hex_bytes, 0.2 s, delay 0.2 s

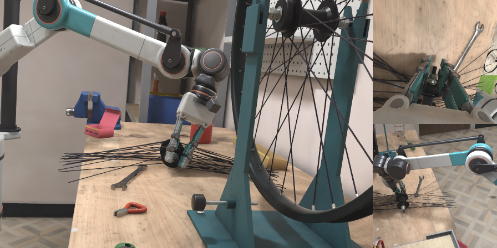R 0 233 958, -29 93 -25, -94 -32 -12, 23. Camera 275, 1 15 99, 100 -10 0

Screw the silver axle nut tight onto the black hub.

801823813BFB7F18D8CE8
